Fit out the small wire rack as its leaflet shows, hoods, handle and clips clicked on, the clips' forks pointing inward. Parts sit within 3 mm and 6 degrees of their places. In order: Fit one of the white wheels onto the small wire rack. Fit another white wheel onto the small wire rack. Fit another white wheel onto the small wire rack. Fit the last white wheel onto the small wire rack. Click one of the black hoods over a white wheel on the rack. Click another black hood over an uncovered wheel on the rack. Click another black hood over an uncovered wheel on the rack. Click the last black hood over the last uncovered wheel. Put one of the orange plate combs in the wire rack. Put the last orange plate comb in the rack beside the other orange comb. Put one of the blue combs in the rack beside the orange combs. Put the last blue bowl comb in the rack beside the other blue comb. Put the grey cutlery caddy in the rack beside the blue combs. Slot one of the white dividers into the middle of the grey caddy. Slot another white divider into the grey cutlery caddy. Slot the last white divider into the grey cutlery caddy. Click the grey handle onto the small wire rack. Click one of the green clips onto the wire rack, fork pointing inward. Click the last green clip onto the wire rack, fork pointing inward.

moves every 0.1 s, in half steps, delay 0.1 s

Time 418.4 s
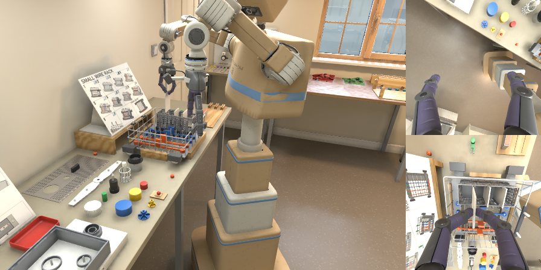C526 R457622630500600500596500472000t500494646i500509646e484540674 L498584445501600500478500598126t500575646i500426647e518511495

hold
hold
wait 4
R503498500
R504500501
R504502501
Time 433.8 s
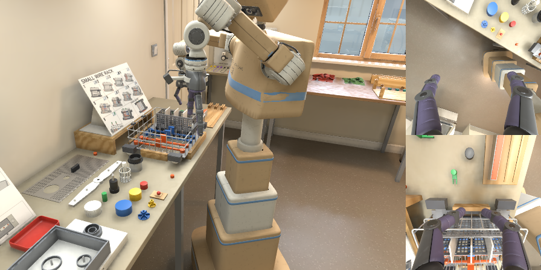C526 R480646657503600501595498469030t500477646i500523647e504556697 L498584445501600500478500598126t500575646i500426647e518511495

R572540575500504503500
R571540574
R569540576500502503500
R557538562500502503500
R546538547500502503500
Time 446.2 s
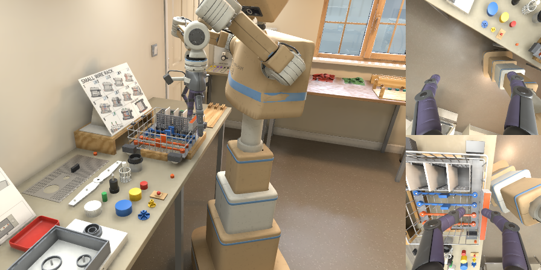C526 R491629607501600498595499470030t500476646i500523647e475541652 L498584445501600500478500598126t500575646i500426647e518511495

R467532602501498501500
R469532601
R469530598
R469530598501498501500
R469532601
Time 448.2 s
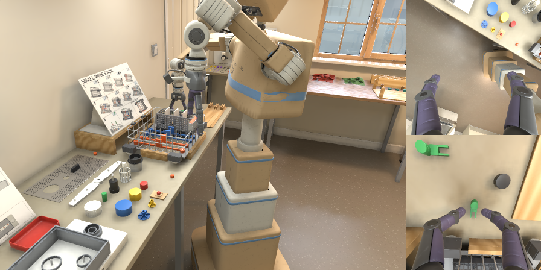C526 R468672677500600499596499473030t500476646i500523647e504565696 L498584445501600500478500598126t500575646i500426647e518511495

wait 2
R504498498t500502499i500497499
R507504501501506501500t500505499i500492498
R509512502501510501500t500501500i500497499
R507518501i500501500
R504522498
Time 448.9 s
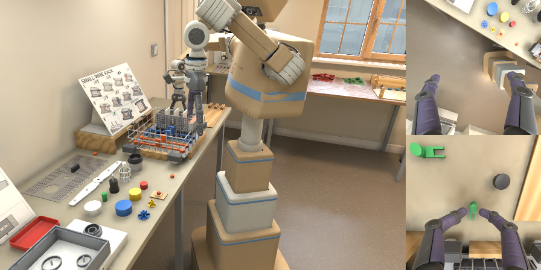C526 R469674678500600500595500468022t500479646i500518646e504565696 L498584445501600500478500598126t500575646i500426647e518511495

R504518498
R501510499
R501502499
hold
hold
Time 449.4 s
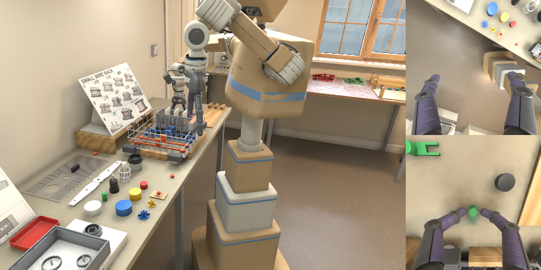C526 R469678678500600500595500468027t500478646i500521646e503568694 L498584445501600500478500598126t500575646i500426647e518511495

Rt500505500i500496500
hold
Rt500505500
Rt500505500i500496500
Rt500505500i500496500
Rt500505500
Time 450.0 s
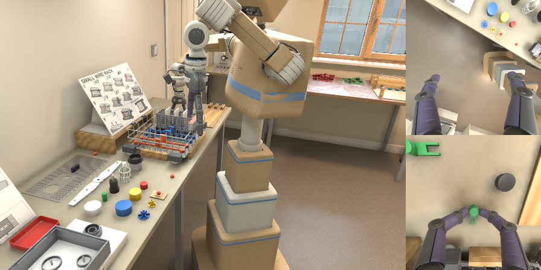C526 R469678678500600500595500468016t500484646i500517646e503568694 L498584445501600500478500598126t500575646i500426647e518511495

Rt500502499i500497499
Rt500505497i500491496
R504498498t500509495i500485494
Rt500510496i500485494
Rt500510496
hold
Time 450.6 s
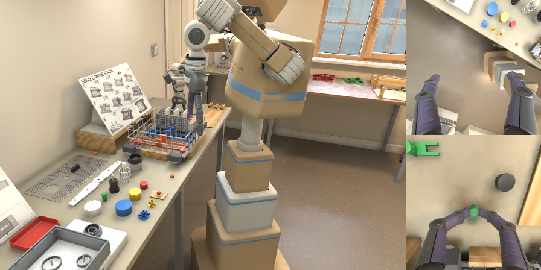C526 R469679678500600500595500468012t500486645i500515646e503568694 L498584445501600500478500598126t500575646i500426647e518511495

hold
hold
R501492499
R501478499
R501458499
R504428498
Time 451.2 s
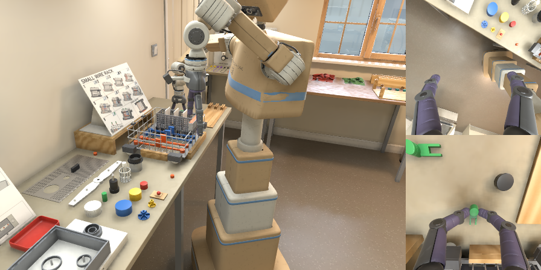C526 R469676678500600500595500468012t500486645i500515646e503567695 L498584445501600500478500598126t500575646i500426647e518511495

R501404496
R495394488501494499500
R487396478501484499500
R480412463501474499500
R472432451501466499500
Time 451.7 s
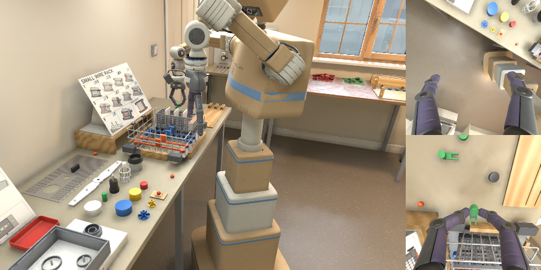C526 R467652675499600500597501475012t500486645i500515646e509559699 L498584445501600500478500598126t500575646i500426647e518511495

R466452445501460499500
R466466442500460497500
R467476444501460499500
R467482444500460500500
R469486442500460500500
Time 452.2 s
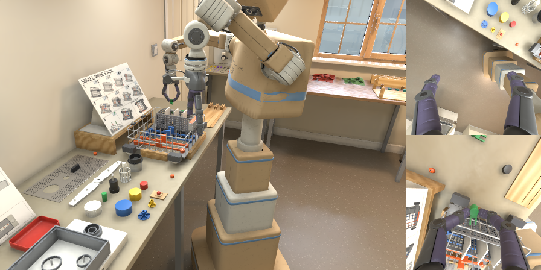C526 R458643661500600501599500510012t500486645i500515646e498556692 L498584445501600500478500598126t500575646i500426647e518511495

R467486444500460500500
R467486444500460500500
R466486442499460501500
R467488444499462501500
R467488444500460500500
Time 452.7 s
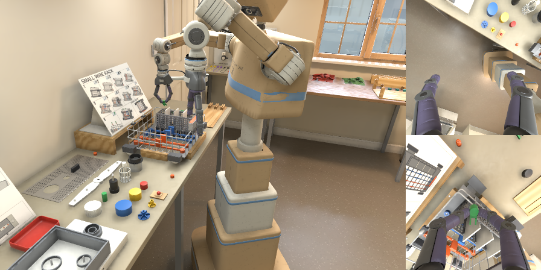C526 R448640646500600500589500545012t500486645i500515646e487554681 L498584445501600500478500598126t500575646i500426647e518511495

R467488444501460501500
R469488445500462503500
R469486445499460501500
R467488444500460500500
R469490445500462500500
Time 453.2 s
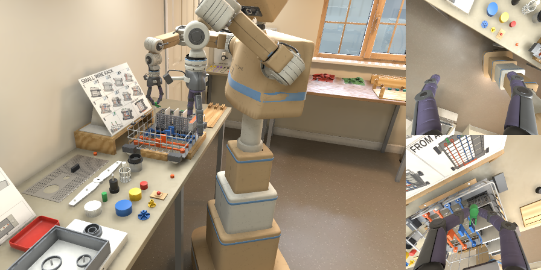C526 R439638632500600500568500574012t500486645i500515646e478552666 L498584445501600500478500598126t500575646i500426647e518511495

R467492444501460501500
R466494445500460503500
R469500448499462501500
R473510452500464500500
R477520460501470501500
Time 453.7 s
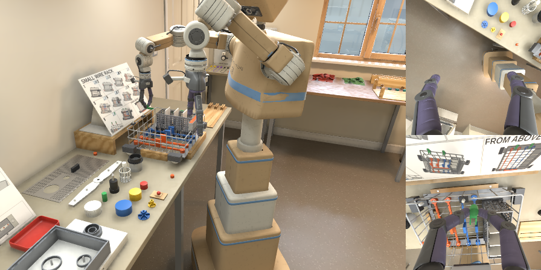C526 R430637618501600500538500592012t500486645i500515646e472551648 L498584445501600500478500598126t500575646i500426647e518511495

R489520479500484503500
R498516493
R504508501
hold
R504500501
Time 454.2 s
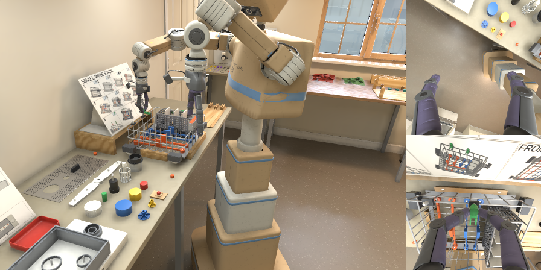C526 R427642614500600501528500596012t500486645i500515646e471554639 L498584445501600500478500598126t500575646i500426647e518511495

hold
hold
R504496501
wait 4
R504498504499500499500
R504500504
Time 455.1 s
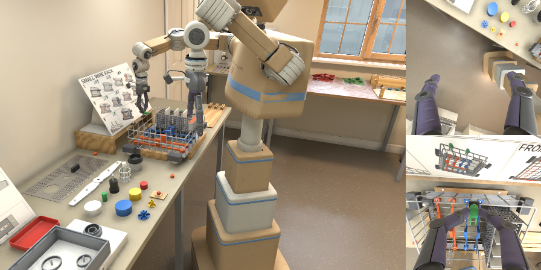C526 R427642614500600500528500596012t500486645i500515646e471554639 L498584445501600500478500598126t500575646i500426647e518511495

R506502503
R506504500
R504506501
R504508501
R504508501
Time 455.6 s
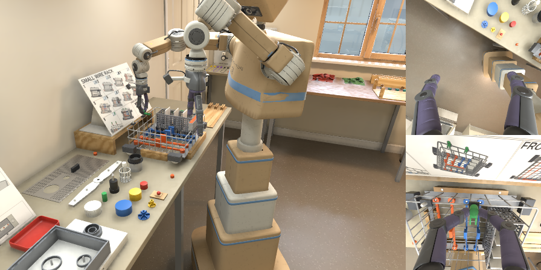C526 R427643614500600500528500596012t500486645i500515646e471555639 L498584445501600500478500598126t500575646i500426647e518511495

R504508501
R506508503
R506506503
hold
R504500501
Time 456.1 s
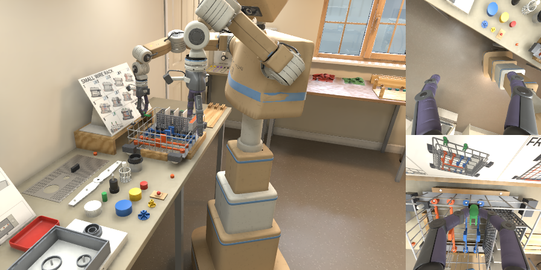C526 R427646614500600500528500596012t500487645i500515646e471557638 L498584445501600500478500598126t500575646i500426647e518511495

R504500501
Rt500510496i500485494
R504504501t500516493i500477490
R504508501t500517492i500474488
R504512501t500517492
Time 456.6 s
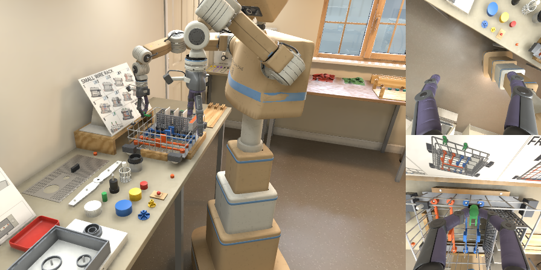C526 R427646614500600500528500596011t500487645i500515645e471557638 L498584445501600500478500598126t500575646i500426647e518511495

R504516501
hold
R503512503
R503504503
R503496503
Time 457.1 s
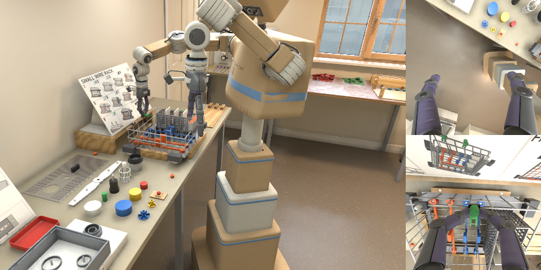C526 R427647614500600500528500596009t500488644i500514645e471558637 L499584445501600500478500598126t500575646i500426647e518511495

R503492503
R503490503
R503490503
hold
hold
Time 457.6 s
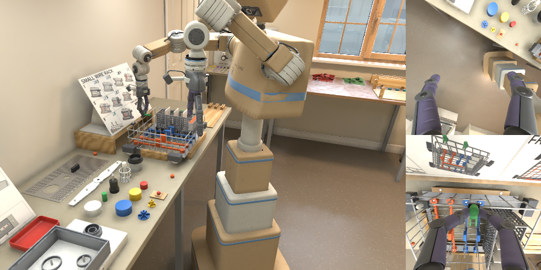C526 R427646614501600500528500596009t500488645i500514645e471557638 L498584445501600500478500598126t500575646i500426647e518511495

hold
R503498503t500520490i500471484
R503504503t500521489i500469483
R503510503i500469482
R503514503t500521489
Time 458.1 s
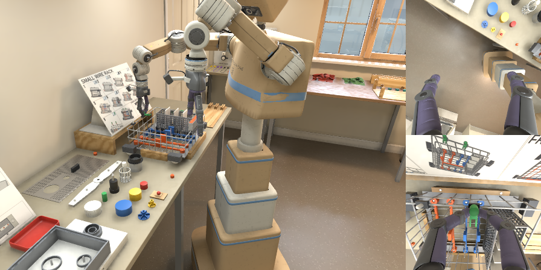C526 R427647614500600500528500596009t500488645i500513645e471557638 L498584445501600500478500598126t500575646i500426647e518511495

R503514503
R503514503i500469483
R503510503
R502498504
R502488504
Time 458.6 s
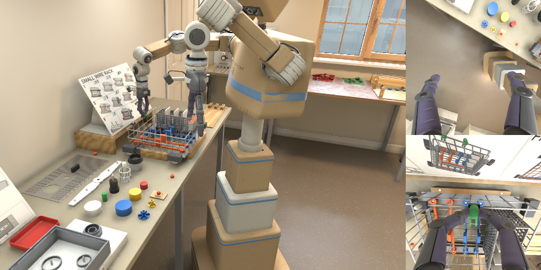C526 R427647614500600500528500596008t500488644i500513644e471558638 L499584445501600500478500598126t500575646i500426647e518511495

R502484504
R503484503
hold
hold
R501486501
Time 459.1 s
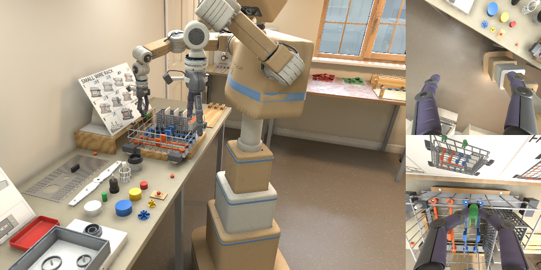C526 R427646614501600500528500596009t500488645i500513645e471557639 L498584445501600500478500598126t500575646i500426647e518511495

hold
Rt500515493i500479490
Rt500504499i500495498
Rt500498500i500501500
Rt500497500i500503500
Rt500495499i500504499
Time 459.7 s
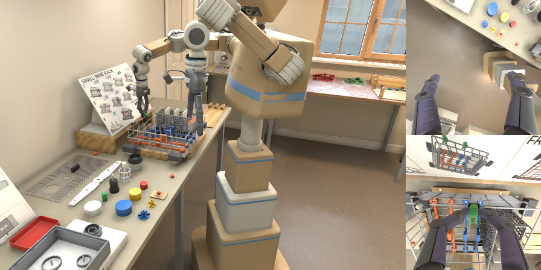C526 R427646614500600500528500596014t500485646i500516646e471556639 L498584445501600500478500598126t500575646i500426647e518511495

Rt500494500i500505500
Ri500505500
Ri500503501
R504494501
R504482501
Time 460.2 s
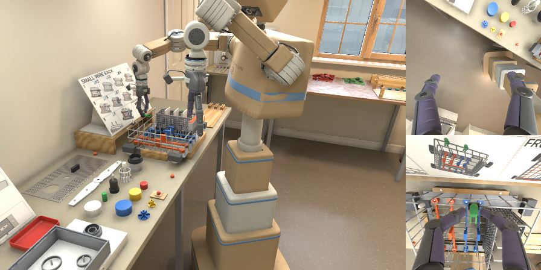C526 R427645614500600500528500596025t500479646i500521646e471556639 L498584445501600500478500598126t500575646i500426647e518511495

R506462503
R506436505t500499500
R509424516
R516440542
R524466570
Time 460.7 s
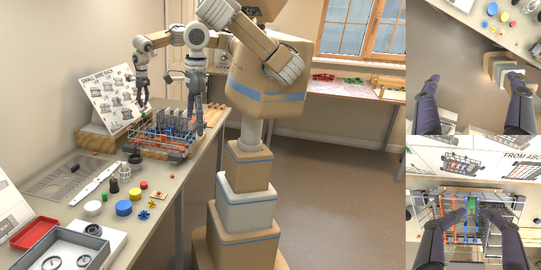C526 R427632616500600500528500596026t500478646i500521646e472549642 L498584445501600500478500598126t500575646i500426647e518511495

R529500590500498497500
R530520602
R531532606500498500500
R533532604
R533532604
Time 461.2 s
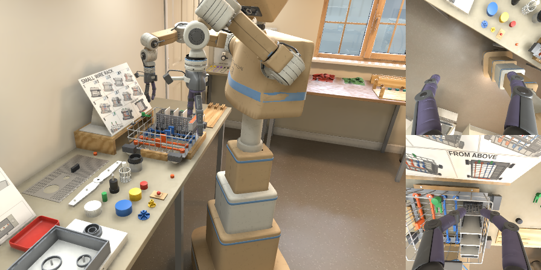C526 R434635640500600500527500596027t500478646i500521646e477548664 L498584445501600500478500598126t500575646i500426647e518511495

R531532603
R531532603500498500500
R531532600
R531532600
R530532602
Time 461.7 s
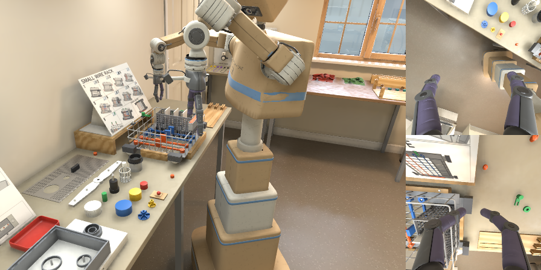C526 R441644668500600499526501597027t500478646i500521646e488553682 L498584445501600500478500598126t500575646i500426647e518511495

R530530602501498501500
R529530599
R531530600
R529536599
R528550589501498501500
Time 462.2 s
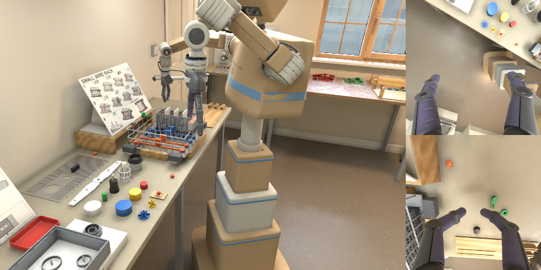C526 R449654694500600499525501597027t500478646i500521646e496557691 L498584445501600500478500598126t500575646i500426647e518511495

R522562574
R515564546
R507556519
R504538504
R503520500
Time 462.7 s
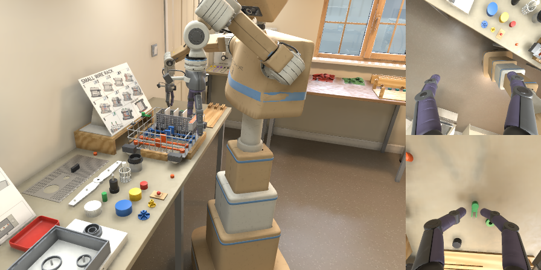C526 R452669708501600500524500597027t500478646i500521646e495567688 L498584445501600500478500598126t500575646i500426647e518511495

R503506497
R504500498
R504498498
hold
hold
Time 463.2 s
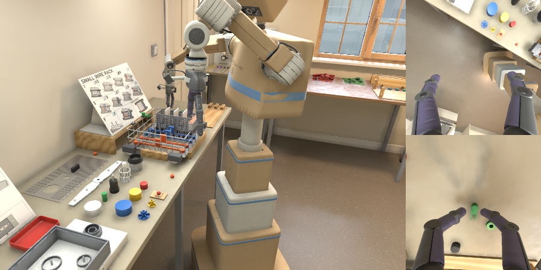C526 R452672708500600500524500597027t500478646i500521646e495570687 L498584445501600500478500598126t500575646i500426647e518511495

hold
R506496500
R508496500500504500500
R511500499
R511506499500504500500
R510516498
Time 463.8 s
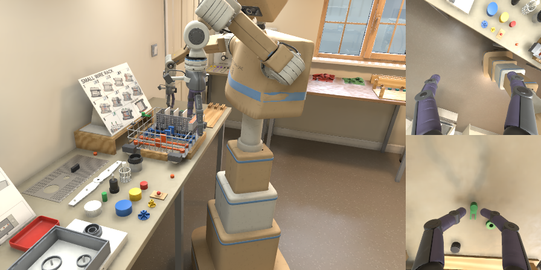C526 R453672709500600500526500597027t500478646i500521646e495570688 L498584445501600500478500598126t500575646i500426647e518511495

R507524498501502501500
R504524498
R504516498
R504506498
R503500497
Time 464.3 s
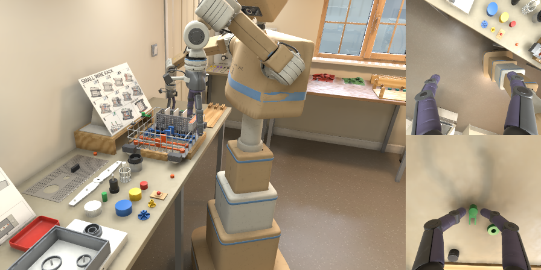C526 R454678709500600500527500596027t500478646i500521646e495574686 L498584445501600500478500598126t500575646i500426647e518511495

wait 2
Rt500501500i500498500
Rt500504500i500495500
hold
Rt500504500i500495500
Rt500504500i500495500
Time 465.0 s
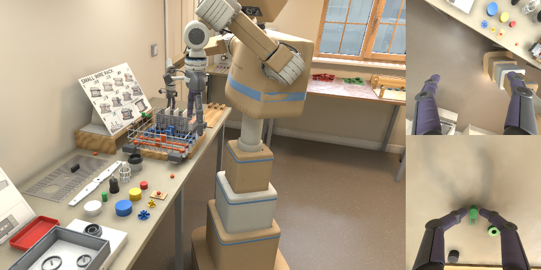C526 R454678709500600500527500596020t500481646i500518647e495574686 L498584445501600500478500598126t500575646i500426647e518511495

Ri500495500
Rt500501500i500499500
Rt500502499i500495498
Rt500507497i500489495
Rt500510496i500484493
hold
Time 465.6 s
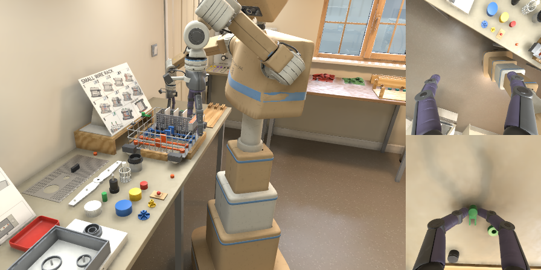C526 R454678709500600500527500596014t500483646i500514646e495574686 L498584445501600500478500598126t500575646i500426647e518511495

Ri500485494
hold
hold
hold
R503486500500502500500
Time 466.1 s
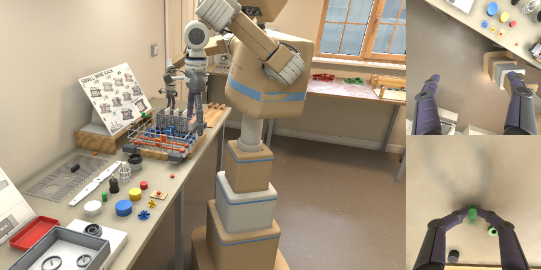C526 R454678709500600500527500596012t500484645i500513646e495574686 L498584445501600500478500598126t500575646i500426647e518511495

R504474498500504500500
R504452498500512500500
R505430497500522500500
R507410498500530500500
R507404498499536499500
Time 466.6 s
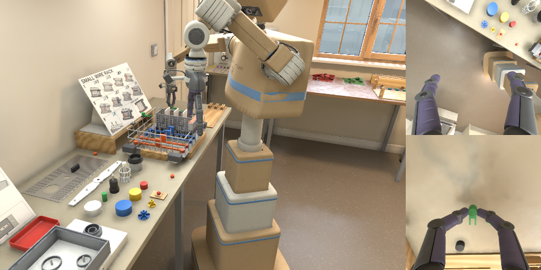C526 R454668709499600501538500592012t500484645i500513646e497568690 L498584445501600500478500598126t500575646i500426647e518511495

R507402498499538499500
R507404498499538499500
R508406497499536499500
R505414497500534497500
R505432497500526497500
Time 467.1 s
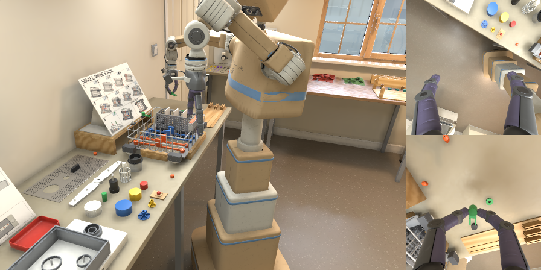C526 R455644709499600500565501576012t500484645i500513646e505557697 L498584445501600500478500598126t500575646i500426647e518511495

R505452497501518499500
R504474498501510499500
hold
hold
hold
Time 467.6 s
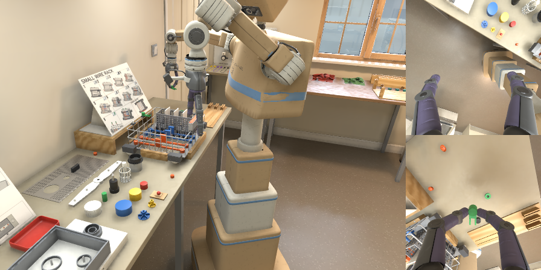C526 R456636709500600500574500567012t500484645i500513646e506554697 L498584445501600500478500598126t500575646i500426647e518511495

hold
B500505507
B500515522
B499527539
B498536553
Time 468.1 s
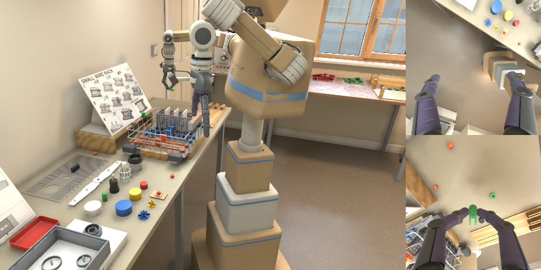C526 R451636702500600500571500570012t500484645i500513646e503554693 L504584440501600499474501597126t500575646i500426647e520511490

B497542561
B497542561
B498536552
R503502508 B499526538
B500513520
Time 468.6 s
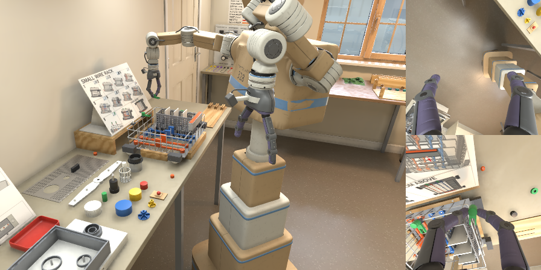C526 R434635656500600501556499583012t500484645i500513646e486554660 L538585409500600500456500590126t500575646i500426647e543511465

B501510515
B503516525
B506527542
B508536555
B508540561
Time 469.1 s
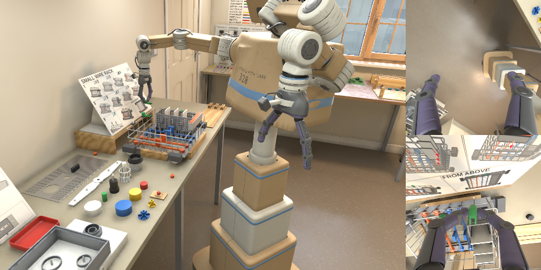C526 R425636633500600500546500589012t500484645i500513646e478554641 L555583399501600500446501584126t500575646i500426647e555511453

B508540560
B507535553
B505524537
B502511519
hold
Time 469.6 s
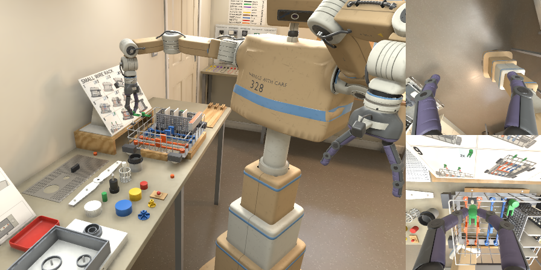C526 R419635587500600501530499595012t500484645i500513646e467554605 L588584380500600501432500574126t500575646i500426647e578511435

hold
hold
hold
hold
hold
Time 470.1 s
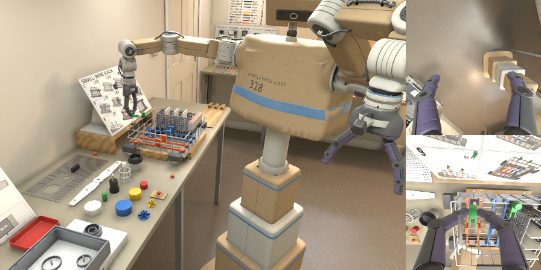C526 R418636587500600500530500595012t500484645i500513646e467554602 L588584381501600500432500573126t500575646i500426647e580511433

hold
hold
hold
hold
R506498500
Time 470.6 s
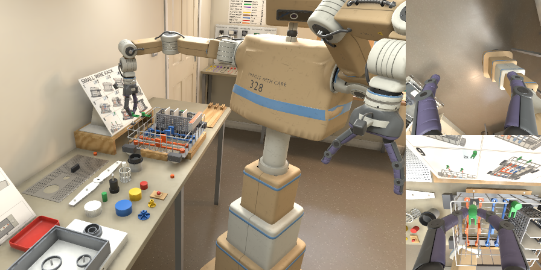C526 R418636588500600500530500595012t500484645i500513646e467554603 L587584381501600500432500573126t500575646i500426647e579511434

R506506500
R506514503
R506518503
R506518503
R506514503
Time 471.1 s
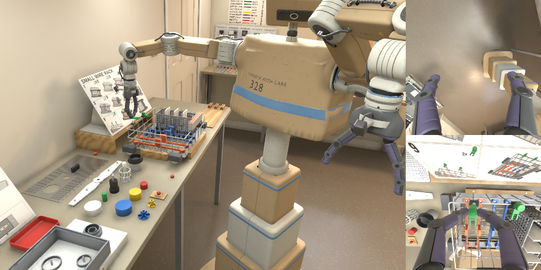C526 R418640588500600500530500595012t500484645i500513646e467555603 L588584381501600500432500573126t500575646i500426647e579511434

R504506501
R503502500
hold
hold
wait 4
R504496501499502501500
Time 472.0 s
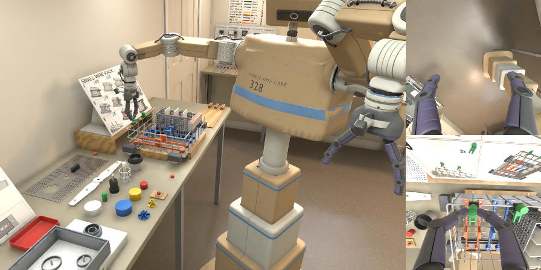C526 R418642588500600500530500595012t500484645i500513646e467556603 L588584381501600500432500573126t500575646i500426647e580511434

R506496503496504502500
R507498504494504500500
R507500501
R506502500
R504504498
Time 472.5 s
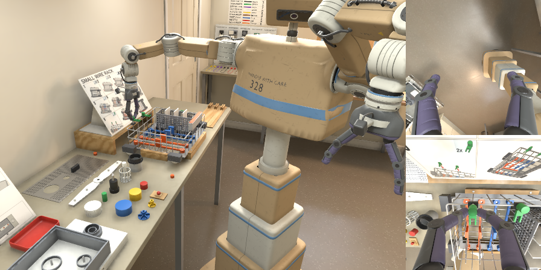C526 R419642589500600498532502595012t500484645i500513646e468556605 L588584381501600500432500573126t500575646i500426647e579511434

R504506498
R504506501
R504506501
R504506501
R504504498
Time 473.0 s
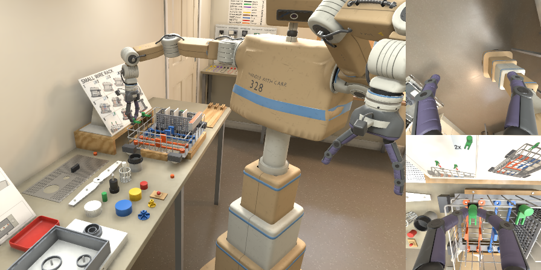C526 R419645589500600498532502595012t500484645i500513646e468557604 L588584381501600500432500573126t500575646i500426647e580511434

R503504500
R503504500
hold
hold
hold
